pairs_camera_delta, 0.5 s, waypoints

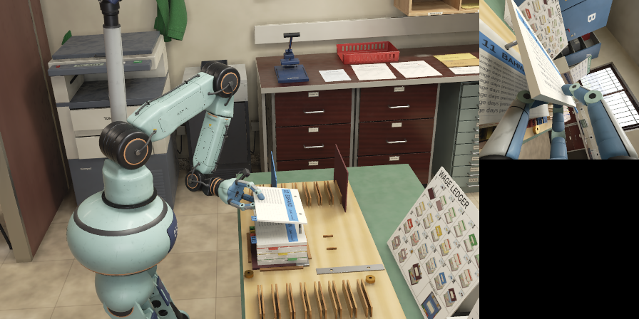R 62 130 1765, 78 23 -58, -51 -28 -81, 1, tips 0 -7 146, 10 7 147, -6 1 145. Base. Camera 1058, -5 -90 -44

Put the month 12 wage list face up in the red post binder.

position x=+1 y=+22 z=+10 rotation rx=+1.2 ry=+1.5 rz=-0.1 grip=+22 thumb thumb_x=+0 thumb_y=+21 thumb_z=-14 index index_x=-30 index_y=-18 index_z=-24 middle middle_x=+26 middle_y=-13 middle_z=-21 | base forward=+0 left=+0 turn_left=+0.0
